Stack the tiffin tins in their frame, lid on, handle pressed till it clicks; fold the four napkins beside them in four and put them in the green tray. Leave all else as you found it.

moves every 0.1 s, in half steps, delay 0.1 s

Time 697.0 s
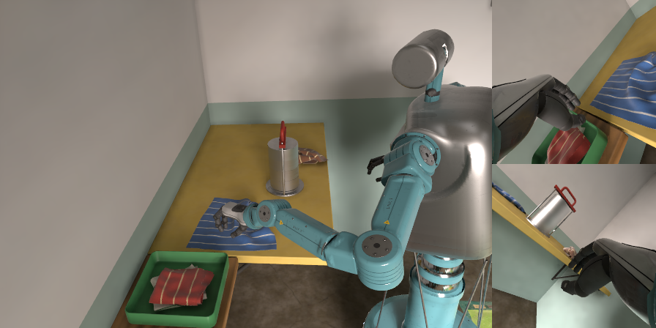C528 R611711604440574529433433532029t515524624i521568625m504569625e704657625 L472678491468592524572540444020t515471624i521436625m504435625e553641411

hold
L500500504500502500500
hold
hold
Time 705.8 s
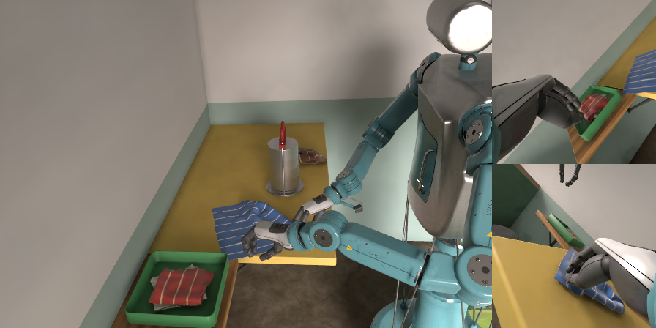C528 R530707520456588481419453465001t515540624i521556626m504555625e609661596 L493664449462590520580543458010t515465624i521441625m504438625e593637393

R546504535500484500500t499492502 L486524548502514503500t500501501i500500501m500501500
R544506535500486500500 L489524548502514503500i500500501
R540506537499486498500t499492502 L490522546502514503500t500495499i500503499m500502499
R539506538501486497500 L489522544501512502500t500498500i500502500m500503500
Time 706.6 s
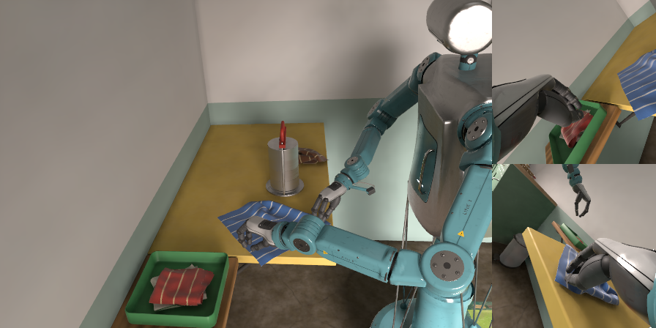C528 R547706534461588472428452449001t515539624i521556626m504555625e618652617 L488674469464588529569547444005t515462624i521444625m504441625e584643404

R530506536501488497500 L495518538500510500500t500501500i500501500m500501500
R526506531501490497500t500491502 L496516533500508500500t500496499i500503499m500502499
R522506529500492500500 L497516530500508500500t500501501i500499501m500502500
R521508527500492500500t500490502 L497514527500508500500t500499500i500501500m500501500
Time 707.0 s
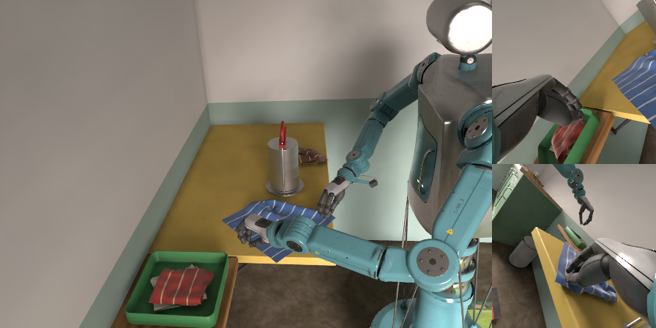C528 R553706541464588470432453443001t515540625i521556626m504555625e623647624 L487678477466588532564547439001t515461624i521446625m504442625e580645409

R518506522 L500510523500506500500t500495499i500503499m500502500
R513506518502496499500t499489502 L500508516500504500500t500497500i500504500m500504500
L501506509m500504500
R503506505t499489501 L499502503t500498501m500504501
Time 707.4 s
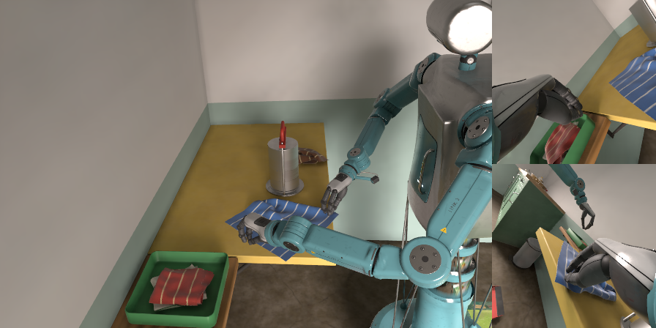C528 R556706544465588468435453441001t516539625i521556626m504555625e627645627 L487680482467588534562547437000t515459624i521447625m504445625e578646413

Lt500498499i500503499m500501500
Lt501490497i499507498m500503499
Rt498489502 Lt502484494i499511496m500505497
Rm500501500 L502502499501500502500t502484494i499511495
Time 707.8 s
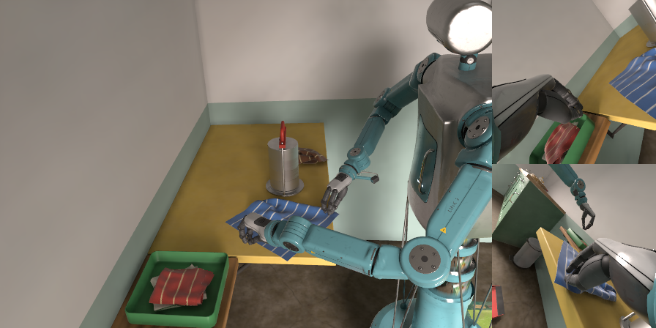C528 R556706545465588468435453441002t515538624i521556626m504555625e627645627 L487680482467588534562547437000t515457624i521448626m504448625e578646413

R503498501500502500500 L516510495505504504500t502491497i499507497m500501499
R504490502498506501500t499487502i500502500m500502500 L532520491508508505500t501499499i499501499m500498500
R507482500499512503500t499489502m500502500 L548530488511512510500t501510501i500490501m500491501
R510476497498516504500t500491501i500504500m500503500e517502501 L559538486514514512500t501505501i500497500m500497501
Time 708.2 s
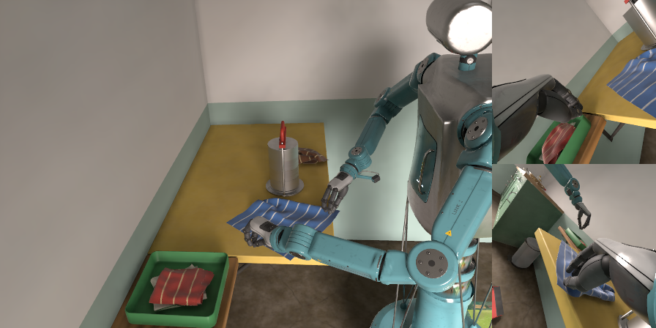C528 R556705545464588469433452443012t514530625i521556625m504557625e628644627 L492683481466586538557551436000t514457624i521448626m504448624e581647411

R516482495493520509500t501500500i500505500m500505500e539518491 L560546488515516514500t501509501i500492500m500493501
R523494496491526512500t501506499i500503500m500503500 L554548494515516514500t500503500i500499499m500498500
R530502496491528517500t501502498i500507500m500507500 L546544499513514511500t500508500i500493500m500493500
R531504498492528518500t501504499i500502500m500502500 L537538504512512509500t500502500i500499500m500498500
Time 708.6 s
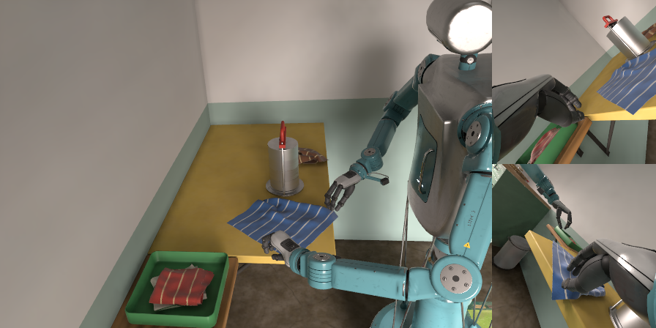C528 R560702544453584472428445457017t515528625i521561625m504561625e636648626 L504692479463577552545564437008t515465624i521442625m504442625e594657412

R530504499491528519500t500496499i500507500m500507500 L528534509510510508500t500506500i500494500m500494500
R525504499491528519500t500499500i500502500m500502500 L525534511508508505500t500502500i500498500m500498500
R520506498493528520500t500493500i500507500m500507500 L523532512508508505500t500507500i500493500m500493500
R514506496496528521500t500498500i500502500m500502500 L521532511508508505500t500502500i500498500m500498500
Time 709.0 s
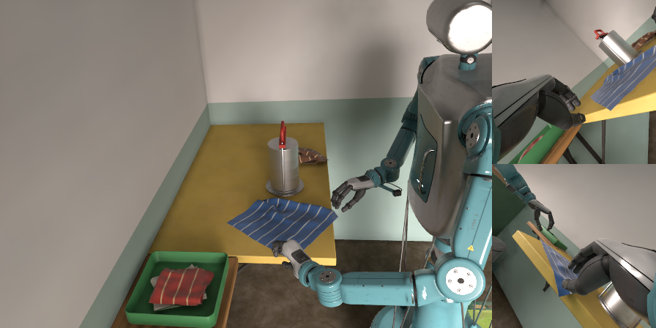C528 R565702544437574478430433476024t515527624i521566625m504567625e651656617 L510699481463571560537570439018t515470624i521437625m504436625e600663419

R510512497496526521500t500493500i500507500m500507500 L518530510508506505500t500506500i500494500m500494500
R505520497496526521500t500499500i500501500m500501500 L515526510506504503500t500502500i500498500m500499500
R502530496498528520500t500493500i500506500m500506500 L513524511506504503500t500507500i500493500m500493500
R501534497499526517500t500492500i500507500m500507500 L513522513506504503500t500510500i500490500m500490500
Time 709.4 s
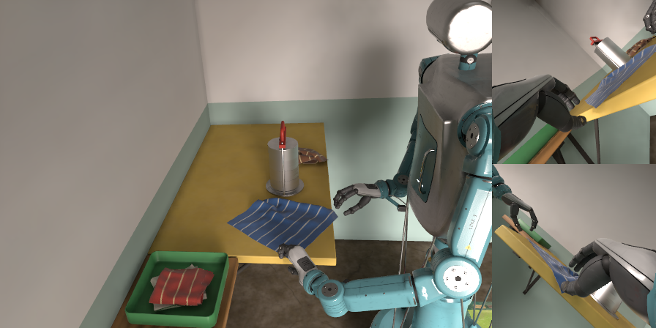C528 R566705544423563490438422492034t515522624i521571625m504572625e656662607 L514705483463566565532575442028t515475624i521432625m504432625e601666425

R495530499498520513500 L510522524
R487522501500512507500t500499500i500501500m500501500 L506520534t500501500i499500500m500499500
R479514503t500501500i500499500m500499500 L503516536500500500500t500501500i500499500m500499500
R474508506t500503500i500497500m500497500 L499514531t500498500i500502500m500502500
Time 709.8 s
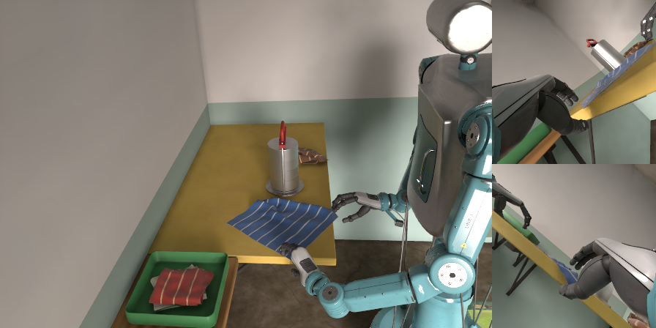C528 R564711544417556499444417500046t515516624i521577626m504577625e655667597 L516709489463564567531577443043t515482625i521424625m504424625e601668430

R481508504500500500500t500505500m500499500 L500514519
R491512501t500503500i500497500m500498500 L500514507t500496500i500503500m500503500
R497512499i500498500 L499510503t500497500i500502500m500501500
R501510497t501506499i500495499m500497499 L500508500t501493499i500505499m500502499
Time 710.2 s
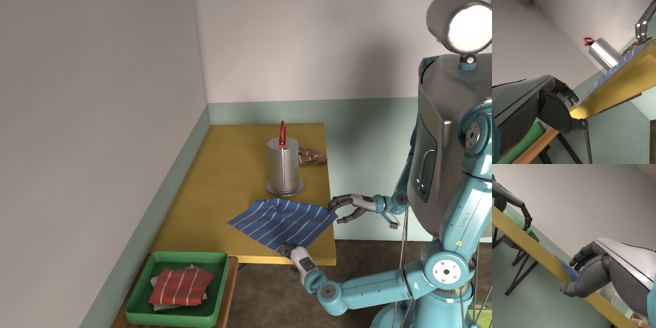C528 R561713545417556500444417500039t515520625i521574626m504575625e652668595 L516712492463564567531577443039t515480625i521426625m504426625e600668434

R503504494t500504500i500496500m500495500 L502504496t500497500i500504500m500504500
R505498492m500498500 L506500494t500497500i500503500m500502500
R505498492t499500500i500499500 L506498494t499500500i500501500
R504498495t500501500i500498500m500499500 L502496496t500497500i500504500m500505500
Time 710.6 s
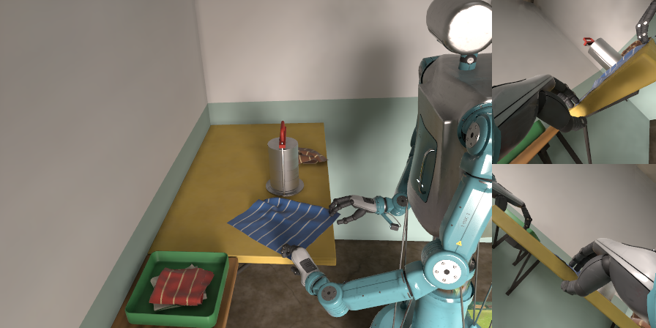C528 R562713544417556500444417500032t515524624i521571626m504572625e652669594 L517713492463564567531577443032t515476624i521429625m504429625e600668434

R501494497t500506499i500495499m500497499 L500494500t500496500i500505500
R496490500t500504500i500494500m500495500 L500492504m500507500
R493488500t500504500i500495500m500490500 L499490505t500496500i500505500m500505500
R493488500t500505500i500494500m500489500 L496488505t500496500i500505500m500505500
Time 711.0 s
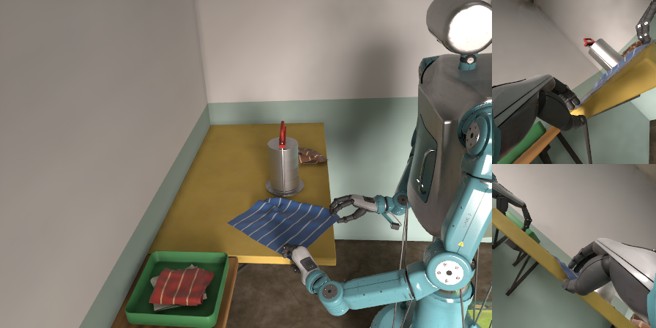C528 R561712543417556500444417500024t515528624i521567625m504568625e653669594 L517711492463564567531577443023t515472624i521434625m504434625e601668433

R496490500t500508500m500493500 L496490505t500496500i500505500m500505500
R496492500t500503500i500495500m500495500 L499492505t500496500i500505500m500505500
R496492500t500503500i500496500m500495500 L498492504t500496500i500505500m500505500
R496492500t500503500i500496500 L498492504t500496500i500505500m500505500
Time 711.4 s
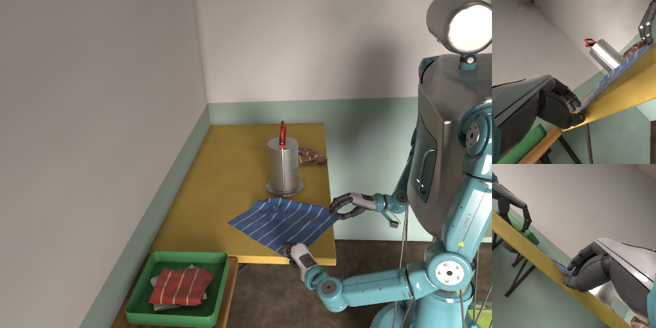C528 R560710543417556500444417500011t515534624i521561625m504559625e653669595 L516709493463564567531577443012t516468624i521440625m504440625e601668433

Ri500495500m500495500 Lt500496500i500505500m500505500
R500498500t500504500i500495500m500495500 Lt499496500i500506500m500505500
Rt500504500i500495500m500495500 Lt499496500i500506500m500505500
Rt500504500i500495500m500495500 Lt500495500i500506499m500505500
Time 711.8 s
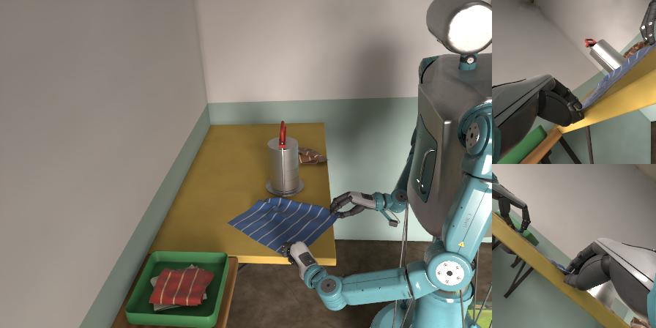C528 R560709543417556500444417500002t515537624i521556625m504553625e653668595 L516708493463564567531577443002t515463624i521446626m504446625e601668433

Rt500504500i500495500m500495500 Lt500495500i500506499m500505500
Rt500505500i500494499 Lt500499500
Rt500507499i500493498m500496499 Lt501493498i499506498m500502499
Rt500507498i500495498 Lt502490496i499508497m500502498
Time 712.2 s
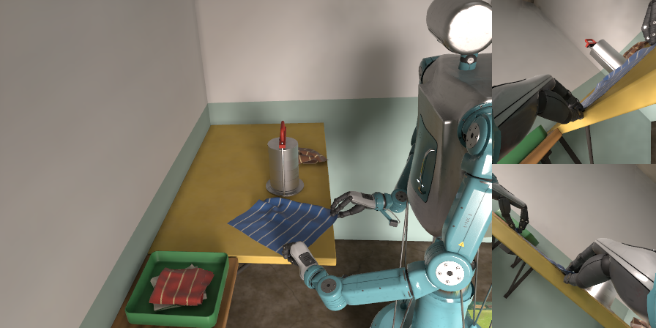C528 R560709543417556500444417500000t515537626i521553626m504550627e653668595 L516708493463564567531577443000t514462625i522449626m504451626e601668433

Rt501514496i499491497m501494497 Lt502490497m500502499
Rt501519493i498487495m501492496 L499500503t502490497
Rt502521493m501491496
Ri498487495
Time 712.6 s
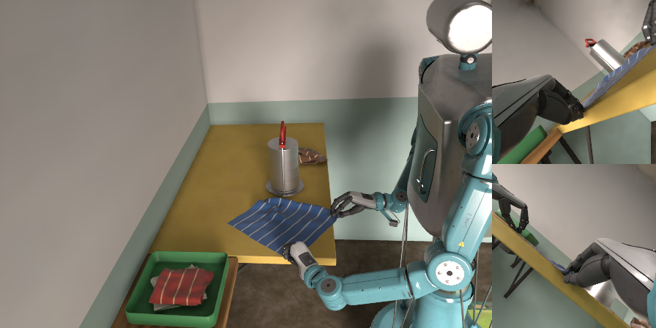C528 R560709543417556500444417500000t515537626i521551626m504550626e653668595 L516708494463564567531577443000t514461625i522450626m504453625e601668433

hold
Rt502521492i499486494
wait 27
R498496501 L500494500e500498488
R498488501499500498500 L502486499
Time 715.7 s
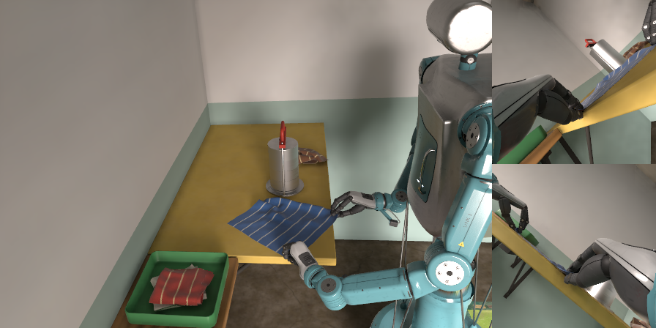C528 R560709543417556500444417500000t514537626i519551626m504550627e653668595 L516708494463564567531577443000t514461625i522450626m504453625e601668433

R498480501500500496500e503496512 L504480500500498500500
R500474500500500496500 L504478500497496499500
R500468500500500496500 L508472498498492497500
R498464504500500493500 L511466496498490497500t502490497
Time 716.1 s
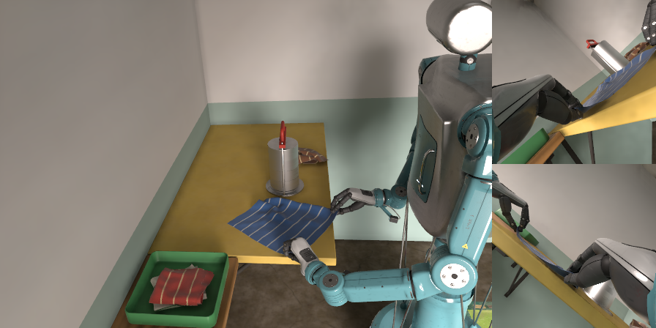C528 R560705543419558499442419500000t514537626i519552626m504549627e654668597 L516705494463565566532576443000t514461625i522450626m504453625e603668429

R493460511500500493500 L520462495500484496500
R489456516499500491500 L529456494500476493500i499508497m500501499
R487456522501500490500 L535456493501472490500t502489497
R485456523501500490500 L535458493503472489500
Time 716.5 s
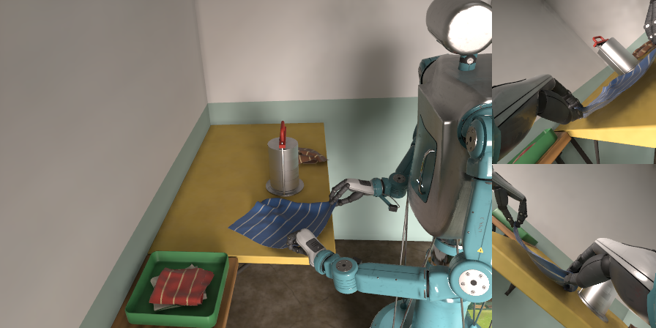C528 R559697546422563499437422500000t514537626i519552626m504549627e657666600 L520697492458568560542574447000t514461625i522450626m504453625e612667421

R484458521499500491500 L536456497504472491500t502488496i498509496m500502499
R487458517499500491500 L537454499505474492500t502487496i498511496e459422399
R488458514500500493500 L538456494508476493500t502485494i498512495m501503498e460428424
R488458512500500493500 L538462494507478491500t503484494i498513495m501504498e482454455
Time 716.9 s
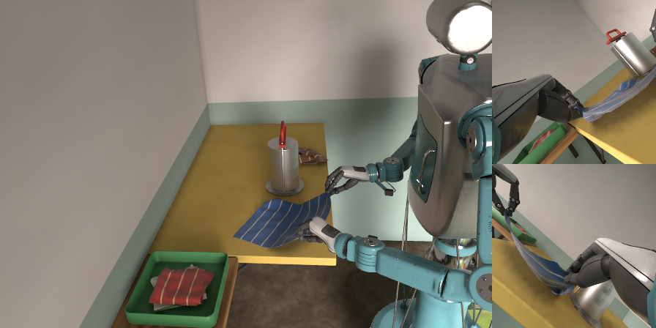C528 R556688550427568499432427500000t514537626i519552626m504549627e657663605 L528687491451569553556571458000t514459624i522449626m504452625e611656403

R490460511500502493500 L539462495507480491500t503483494i497513495m501505498e501476474
R492460510 L539462495505480492500
R492460507500500496500 L539462495507482491500
R494462506499500494500 L539464495508484493500
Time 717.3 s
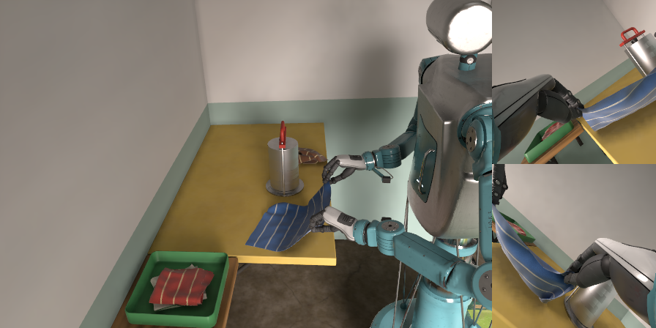C528 R554679552430572500428430500000t514537625i519552626m504549627e654662608 L536679490447570548566569471000t514458624i524451625m505452625e610649395

R493468504500500496500 L530470496507486496500
R495478503501500497500 L521478497505490497500
R498488501 L511488498502494499500
hold
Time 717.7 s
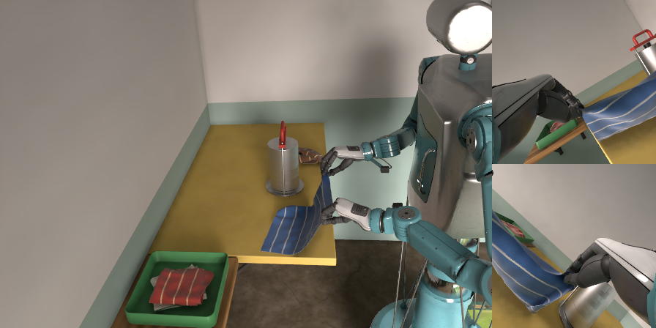C528 R553672553433574500426433500000t514537625i519552626m504549627e650662610 L543672489446570546572567482000t514458624i523451625m505452625e613648394

R500500500
hold
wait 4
R500492500e491488508 L500492500e497490499
R500478500e485472514 L500480500e492474498
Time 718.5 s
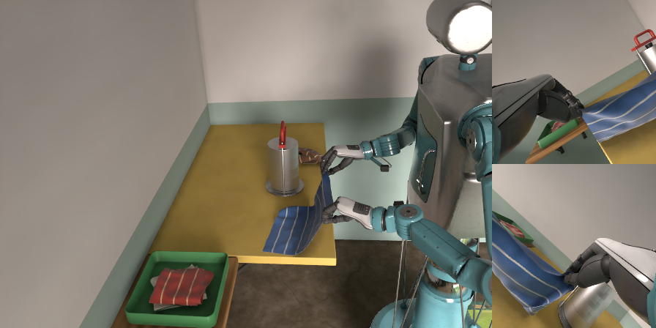C528 R553672553433574500426433500000t514537625i519552626m504549627e650662610 L544672488445570545572567482000t514458624i523451625m505452625e613648394

R500466500e485458514 L500466500e491458496
R500456500e487450513 L503456501e491452496
R500446500e486448511 L503446501e490448494
R500448500e489450509 L500448500e491448496
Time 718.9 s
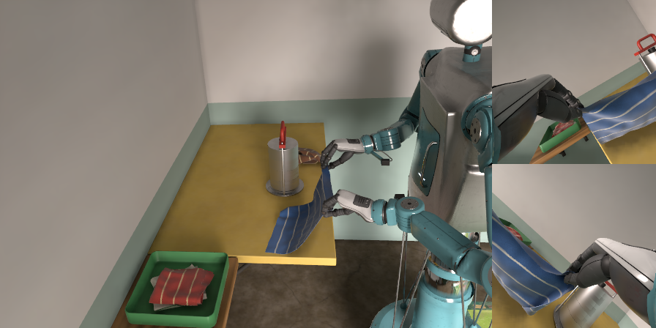C528 R553665553433574500426433500000t514537625i519552626m504549627e647654613 L544665488445570545572567482000t514458624i523451625m505452625e612641393

R500456500e494452506 L500456500e495452499
R500460500e496452505 L500458500e497454499
R500456500e496452505 L500456500e497454499
R500456500e496452505 L500458500e497454499
